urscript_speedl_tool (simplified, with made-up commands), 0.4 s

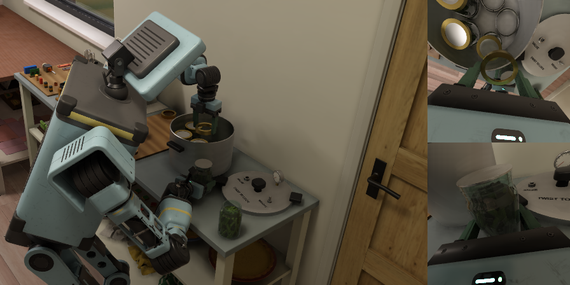R 37 1040 1536, 51 20 83, 85 1 -53, 75. L 28 858 1624, 0 100 1, 82 0 -57, 73. Base. Camera 1082, 4 49 87, 100 -7 0

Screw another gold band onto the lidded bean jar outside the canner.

right: speedl(in_tool([0.000, 0.000, 0.000, 0.00, 0.00, 0.00]), a=5)
right: rq_move(94)
left: speedl(in_tool([-0.077, 0.090, 0.087, -0.01, -0.01, -0.74]), a=5)
left: rq_move(108)
set_base([0.000, 0.000, 0.000])
